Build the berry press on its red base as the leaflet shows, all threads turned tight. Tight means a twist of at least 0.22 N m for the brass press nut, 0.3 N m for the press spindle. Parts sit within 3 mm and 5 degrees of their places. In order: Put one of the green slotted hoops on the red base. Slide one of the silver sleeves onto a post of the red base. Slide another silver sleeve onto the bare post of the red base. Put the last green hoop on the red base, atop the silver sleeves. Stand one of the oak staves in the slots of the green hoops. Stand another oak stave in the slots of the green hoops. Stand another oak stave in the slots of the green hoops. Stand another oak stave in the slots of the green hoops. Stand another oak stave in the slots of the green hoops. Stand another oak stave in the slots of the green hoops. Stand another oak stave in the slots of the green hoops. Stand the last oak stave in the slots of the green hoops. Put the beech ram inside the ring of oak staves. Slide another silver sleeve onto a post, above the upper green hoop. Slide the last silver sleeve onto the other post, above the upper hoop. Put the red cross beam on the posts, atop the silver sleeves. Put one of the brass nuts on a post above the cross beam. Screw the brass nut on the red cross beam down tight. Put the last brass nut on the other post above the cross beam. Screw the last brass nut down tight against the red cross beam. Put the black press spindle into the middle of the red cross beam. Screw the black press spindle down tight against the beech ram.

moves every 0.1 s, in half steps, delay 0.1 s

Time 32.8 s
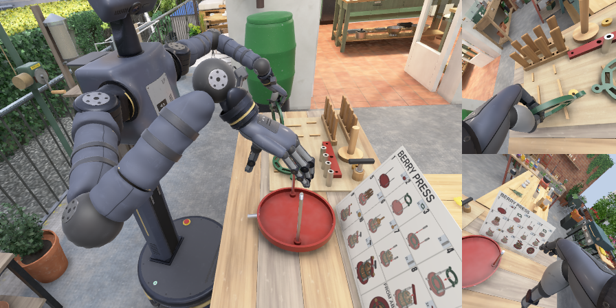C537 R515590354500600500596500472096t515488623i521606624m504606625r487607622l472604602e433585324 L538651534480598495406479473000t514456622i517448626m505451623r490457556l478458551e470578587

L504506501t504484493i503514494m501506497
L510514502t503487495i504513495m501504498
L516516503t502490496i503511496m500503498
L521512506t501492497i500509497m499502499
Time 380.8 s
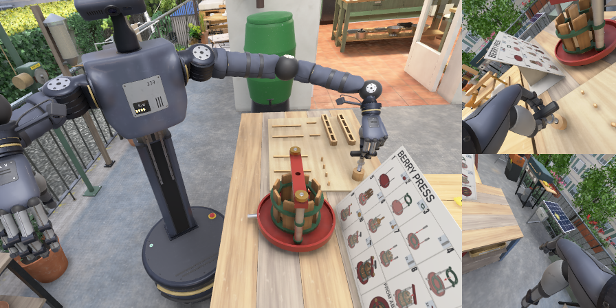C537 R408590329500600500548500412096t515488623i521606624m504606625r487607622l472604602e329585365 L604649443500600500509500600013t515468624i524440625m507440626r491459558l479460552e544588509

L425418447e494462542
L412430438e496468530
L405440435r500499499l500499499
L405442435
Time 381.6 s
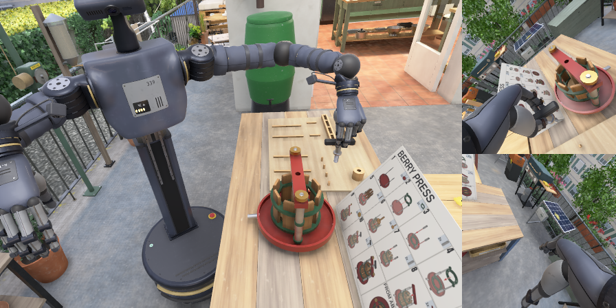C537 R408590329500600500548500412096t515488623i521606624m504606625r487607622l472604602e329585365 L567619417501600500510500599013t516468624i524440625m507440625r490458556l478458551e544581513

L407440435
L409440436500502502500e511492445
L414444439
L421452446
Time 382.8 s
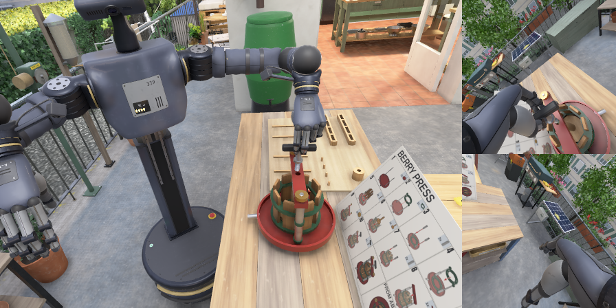C537 R408590329500600500548500412096t515488623i521606624m504606625r487607622l472604602e329585365 L535606395500600500511500599013t516468624i524440625m507440625r490458556l478458551e546581494

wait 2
L502502500
L502506498
L503506496
L503504496
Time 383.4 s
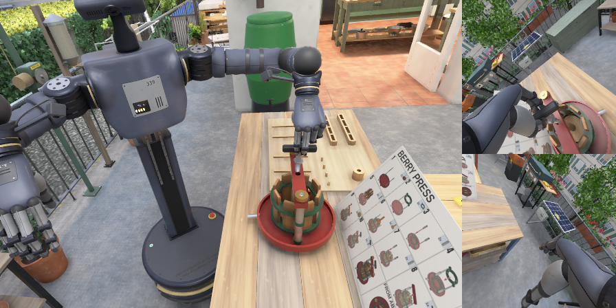C537 R408590329500600500548500412096t515488623i521606624m504606625r487607622l472604602e329585365 L536607395500600500511500599013t516468624i524440625m507440625r490458556l478458551e546582494

L502504498
L502504500
L500504500
L500508502
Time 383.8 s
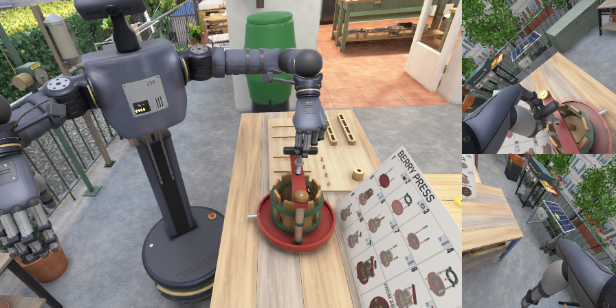C537 R408590329500600500548500412096t515488623i521606624m504606625r487607622l472604602e329585365 L536608394500600500511500599013t516468624i524440625m507440625r490458556l478458551e546582494

L498512502
L500516500
L500510500
hold
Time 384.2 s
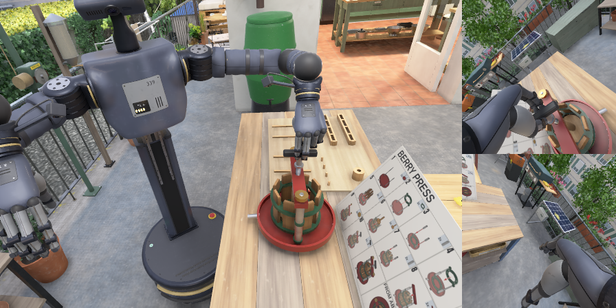C537 R408590329500600500548500412096t515488623i521606624m504606625r487607622l472604602e329585365 L536612394500600500511500599013t516468624i524440625m507440626r490458556l478458551e546583495

hold
hold
hold
L498504502498500498500
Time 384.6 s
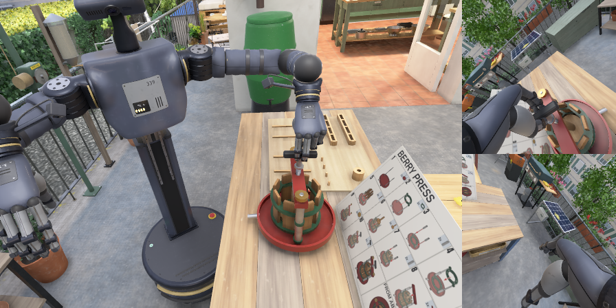C537 R408590329500600500548500412096t515488623i521606624m504606625r487607622l472604602e329585365 L536612394500600500511500599013t516468624i524440625m507440626r490458556l478458551e546583495

L498512502496500497500
L497516504496498497500
L497516504496498497500
L498512502
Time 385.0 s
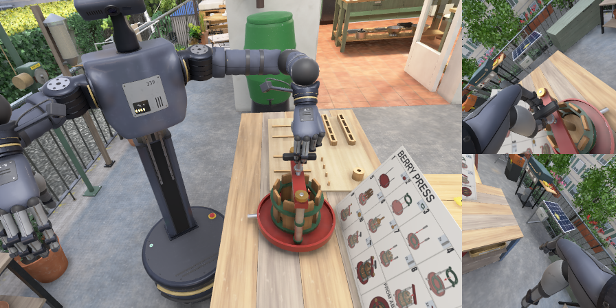C537 R408590329500600500548500412096t515488623i521606624m504606625r487607622l472604602e329585365 L536615395502600498510502599013t516468624i524440625m507440626r490458556l478458551e546584497

L498510500t501487496i499506498m499507497r500499500
Lt500495499i500502499m500502499
Lt501500500i500498500m500498500r500501500
Lt500501500i500497500m500497500r500501500
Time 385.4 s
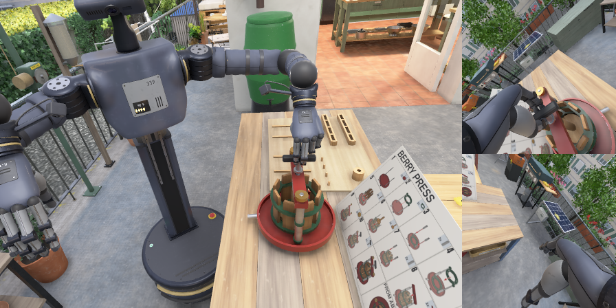C537 R408590329500600500548500412096t515488623i521606624m504606625r487607622l472604602e329585365 L536616395502600497510503599015t515469625i524439625m507440625r490457556l478458551e546584498

Lt500502499i500496500m500496500
Lt500503499i500495500m500495500
Lt500509500i500490500m500490500r500500503l500502503
Lt500510500r500501503l500501503
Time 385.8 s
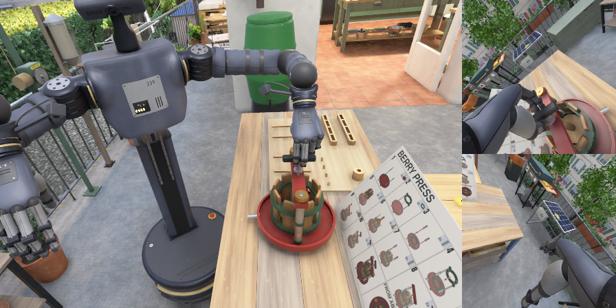C537 R408590329500600500548500412096t515488623i521606624m504606625r487607622l472604602e329585365 L535616395502600497510502599025t515474624i524433625m507433625r490458557l478459551e546584497

Lt500506500r500501507l501502506
Lt500501500l501501503
Ll500500502
Lr500500502l500500502
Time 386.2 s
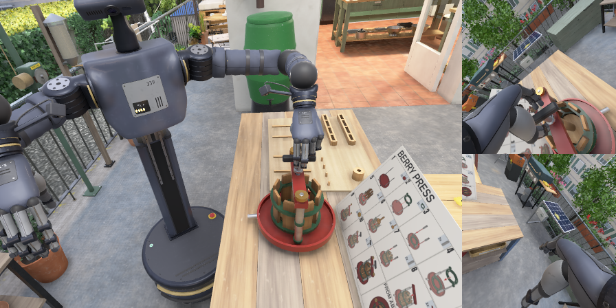C537 R408590329500600500548500412096t515488623i521606624m504606625r487607622l472604602e329585365 L535616395502600497510502599037t515479624i524427625m507428625r490459564l478460556e546584497

Lr500500502
Lr500500502
Lr500500502l500500502
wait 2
L477494512t500504500i500496500m500495500l501500501
L459490525
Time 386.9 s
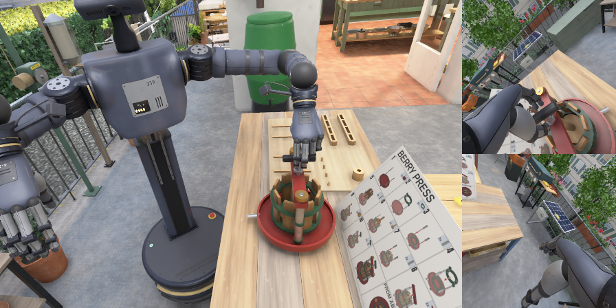C537 R408590329500600500548500412096t515488623i521606624m504606625r487607622l472604602e329585365 L535616395502600497510502599037t515479624i524427625m507427625r490460566l478461559e546584498

L463492542t500507500i500494500m500494500
L484498554t500504500i500497500m500497500
L507500556t500506500i500494500m500495500
L528502554
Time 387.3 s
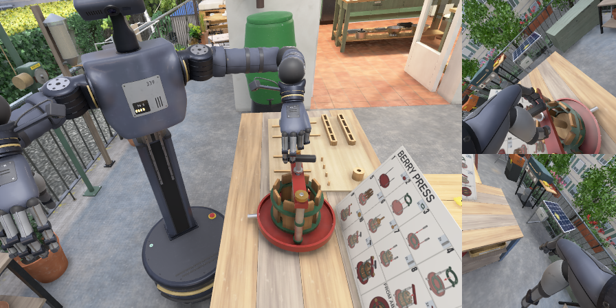C537 R407590328500600500548500412096t515488623i521606624m504606625r487607622l472604602e329585365 L529615404502600497510503599052t515485624i524421625m507416626r490460566l479461560e545582508

L547502540t500506500i500494500m499500499
L559502520
L562502494t500505500i500495500m497499499
L558506473m495497500
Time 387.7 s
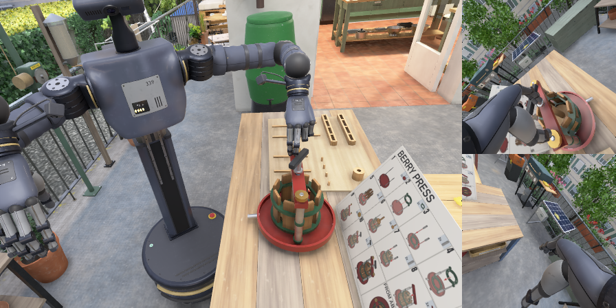C537 R407590329500600500548500412096t515488623i521606624m504606625r487607622l472604602e329585365 L537614411502600497512503599060t515491624i524415625m509417625r490460566l479461560e544580513

L533508455t500505500i500495500m496491500
L508506449t500503500i499497500e509504453
L479502451t500504500i500490500m499493500e508504451
L459502459i500487499m501499500
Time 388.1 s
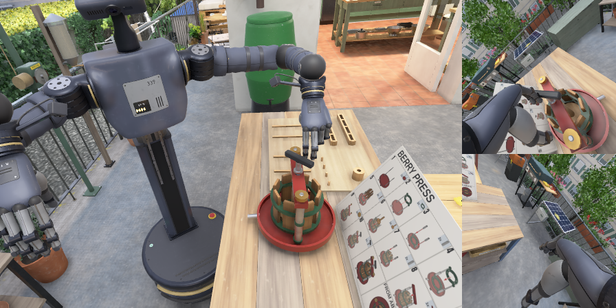C537 R408590329500600500548500412096t515488623i521606624m504606625r487607622l472604602e329585365 L543615403502600497510503599068t515496624i522417626m504409625r490460566l479461560e545582505

L445502479i502488499
L442500503i502492499m502502500
L452500529
L465500546i502500500
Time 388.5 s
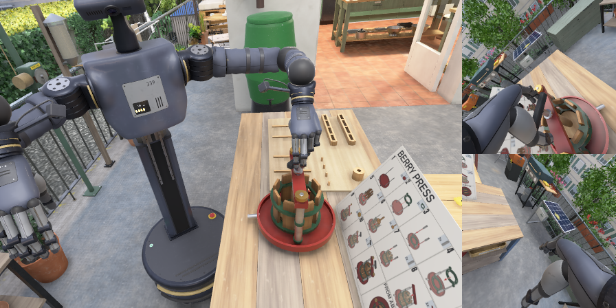C537 R408590328500600500548500412096t515488623i521606624m504606625r487607622l472604602e329585365 L532615400502600497510502599077t515498624i523403624m506408625r490460566l479461560e545582504

L488500553i502503501
L508500553i500505501m500503501
L532500545i499505501m500506501
L549500530m499509501
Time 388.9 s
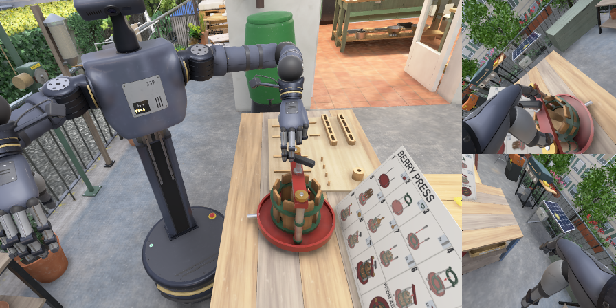C537 R407590328500600500548500412096t515488623i521606624m504606625r487607622l472604602e329585365 L530615410502600497511503599079t515498624i524406625m507402625r490460566l479461560e543580515

L560502507m498510500
L562504485i500501500m497508500
L548506464
L528504448m498499500
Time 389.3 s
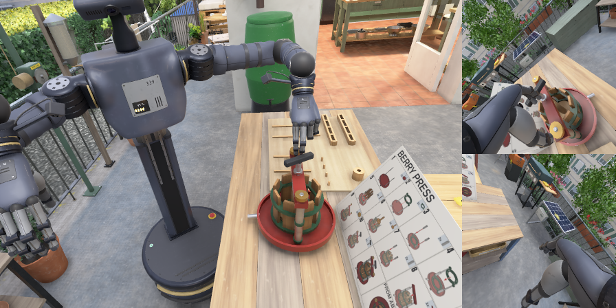C537 R407590329500600500548500412096t515488623i521606624m504606625r487607622l472604602e329585365 L541615411502600497511503599072t515498624i524408626m507414625r490460566l479461560e544580513

L503504443m498497500
L482504446i500494499m499496500
L459504458i501489499m500496500
R496502497 L442502475i502489499m501497500e503500474
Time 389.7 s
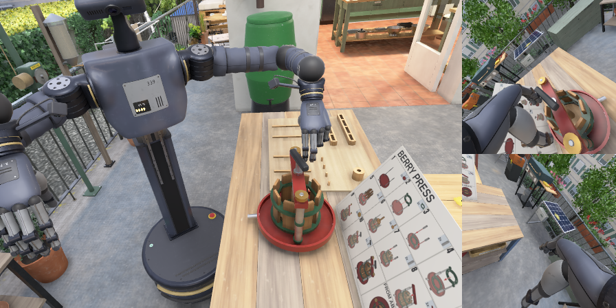C537 R408590329500600500548500412096t515488623i521606624m504606625r487607622l472604602e329585365 L541616401502600497510503599070t515498624i522414626m505411625r490460566l479461560e545583503

L438498502i503492499e500494500
L450498529e497490524
L472500548i502500500
R504498503 L494500554i502503500
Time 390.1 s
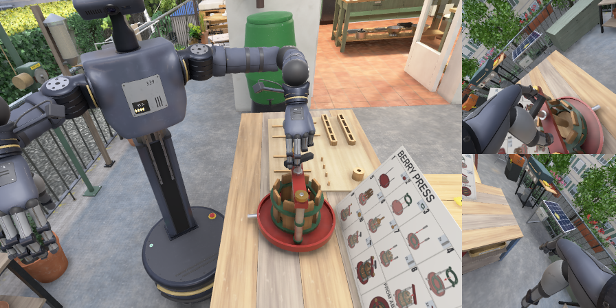C537 R407590328500600500548500412096t515488623i521606624m504606625r487607622l472604602e329585365 L530616403502600497510502599078t515498624i524403624m506407625r490460566l479461560e545581507

L516500552i500504501
L534502543i499504501m500507500
R500498502 L552502526m499509500
L560500505i499502500m498509500
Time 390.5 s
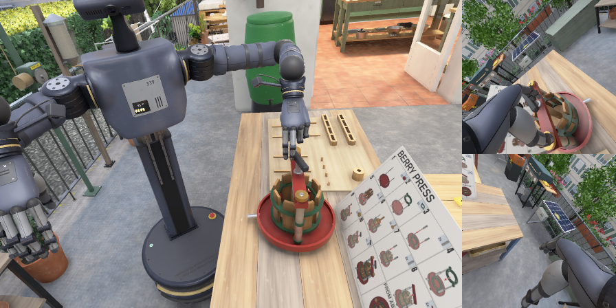C537 R407590328500600500548500412096t515488623i521606624m504606625r487607622l472604602e329585365 L533616413502600497511502599077t515498624i524407625m508405625r490460566l479461560e543579517

L559502481m497507500
L547504458m497502500
L523504445
L499504443m498497500
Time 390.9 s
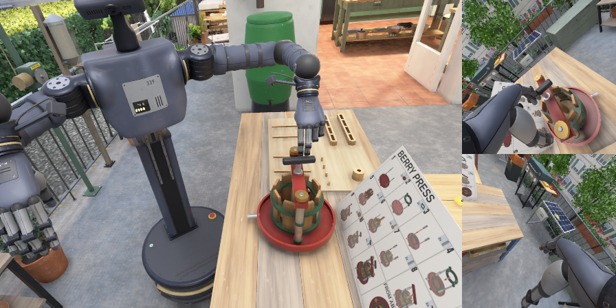C537 R408590329500600500548500412096t515488623i521606624m504606625r487607622l472604602e329584365 L543616408502600497511503599070t515498624i524412626m506414625r490460566l479461560e544581510

L475504448i500493499m500496500
L455504459i501489499
R496502497 L440502482i502490499m501497500
L442498503i503494500
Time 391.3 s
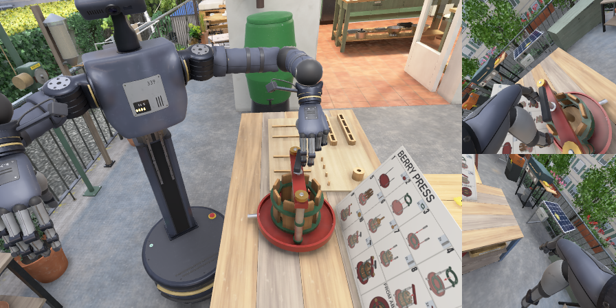C537 R408590328500600500548500412096t515488623i521606624m504606625r487607622l472604602e329585365 L537617399502600497510502599074t515498624i522408625m506410625r490460566l479461560e546583503

L465498512
L488498508i502501501
Li502503501
R502500498 Li501504501
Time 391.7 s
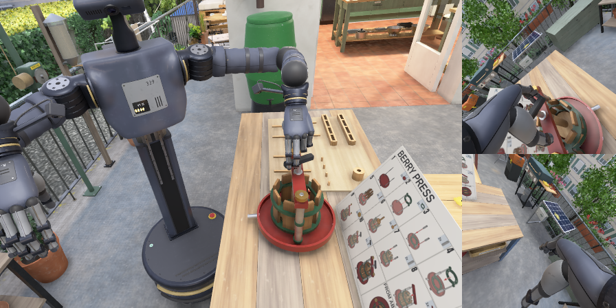C537 R407590329500600500548500412096t515488623i521606624m504606625r487607622l472604602e329585365 L531617401502600497510502599077t515498624i524403625m506409625r490460566l479461560e545583503

Li500505500
Li500506500
L497500506i500506500
L492500523
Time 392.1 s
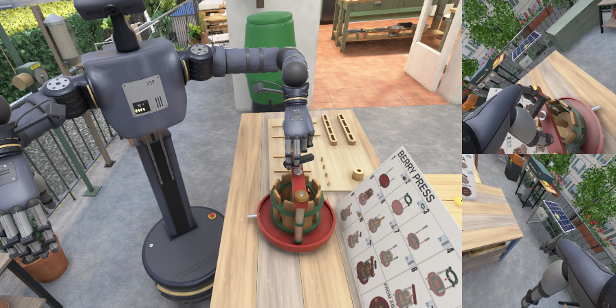C537 R408590328500600500548500412096t515488623i521606624m504606625r487607622l472604602e329584365 L531617401502600497510502599075t515498624i525406625m506409625r490460566l479461560e545583504

L486500540i499505500
L498500553i499505501
L514500554
L535500541i499500500m500506500
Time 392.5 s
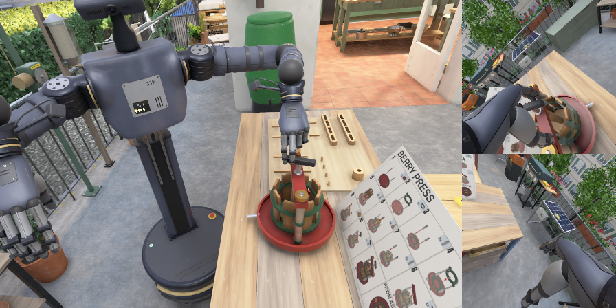C537 R408590328500600500548500412096t515488623i521606624m504606625r487607622l472604602e329584365 L530617409502600497511503599076t515498624i524411625m507402625r490460566l479461560e544580513

L552502526i500498500m499509501
L560502504i500497500m498510501
L559502481i500498500
L542504459m497502500
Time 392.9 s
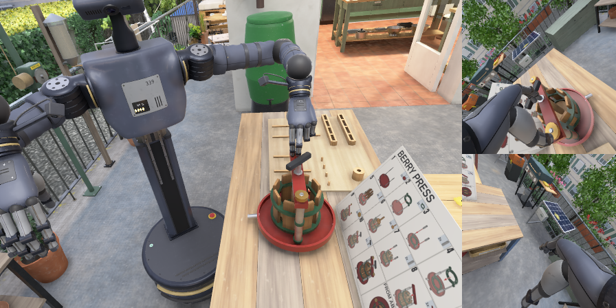C537 R407590329500600500548500412096t515488623i521606624m504606625r487607622l472604602e329584365 L539617412502600497511503599072t515498624i524409626m508412625r490460566l479461560e543580515

L522504447e512510449
L496504444m498497500
L473502448i500493499m500496500
L454502463i501490499m501496500
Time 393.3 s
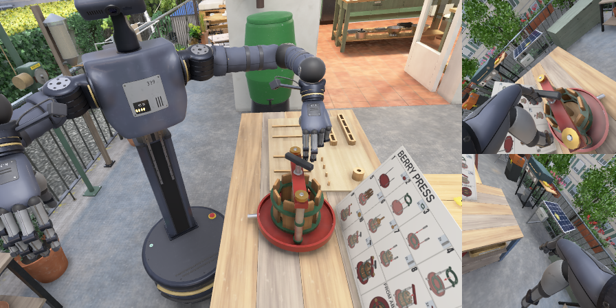C537 R408590329500600500548500412096t515488623i521606624m504606625r487607622l472604602e329585365 L542617403502600497510503599069t515498624i522415626m505412625r490460566l479461560e545582505

L445500479t500495500i502502500m501505500
L461498490500496498500t500488500i502511500m501512500
L485498495500490500500t500488500i501501500
L499500496500482500500t500488500m500512500
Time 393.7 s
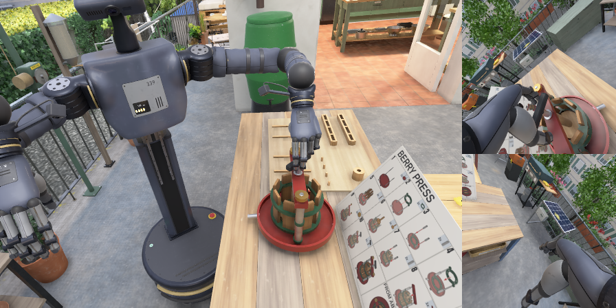C537 R407590328500600500548500412096t515488623i521606624m504606625r487607622l472604602e329585365 L534617398502600498508502600059t515491624i524415626m506418626r490460566l479461560e546583501

L503500493500474500500t500490500m500511500
L504500491498468500500t500490500m500505500
L500500490498468500500t499500500i500501500
L500502492500472500500t500496499i500508500m500504499r500500499l500500499
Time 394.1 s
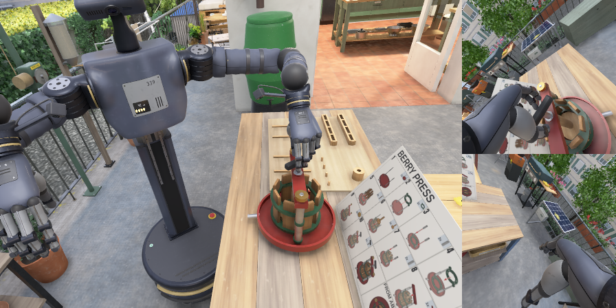C537 R408590329500600500548500412096t515488623i521606624m504606625r487607622l472604602e329585365 L535618397503600498487503599044t515478624i523410625m506428626r490460566l479461560e546584499

L502500492500476500500t500499500i500504500m500503500r499500500l500501500
L503500494500484500500t500497500i500510500
L501500496500492500500t500498500i500512500
L500500498500496498500i500512500
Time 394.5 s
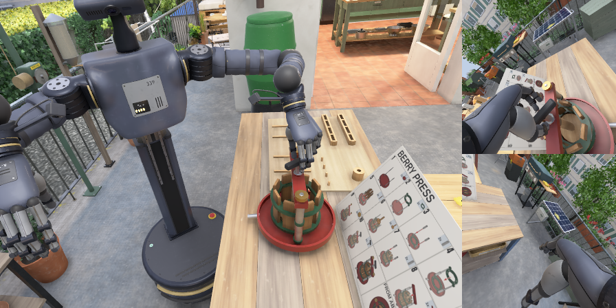C537 R408590329500600500548500412096t515488623i521606624m504606625r487607622l472604602e329585365 L535618395503600498472503596038t515477624i523418625m506431625r490460566l479461560e546584497

Li500501500m500501499r501500500
Lt501487497i500502499m500506497r501500498l500499498
Lt500499500i500503500m500504500r501500500l500499500
Lt500498501m500503501
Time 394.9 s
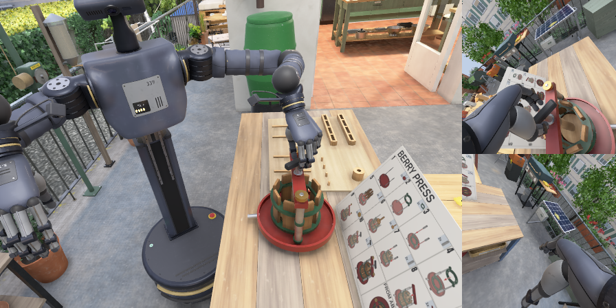C537 R408590329500600500548500412096t515488623i521606624m504606625r487607622l472604602e329585365 L535618395503600498471503596026t516471623i523425625m506434624r490460565l479461559e546584497

Lt499506502i500503501m500502502r500500501
Li500504500m500504500
Lt500503500i500505500m500505500
Li500506500m500505500
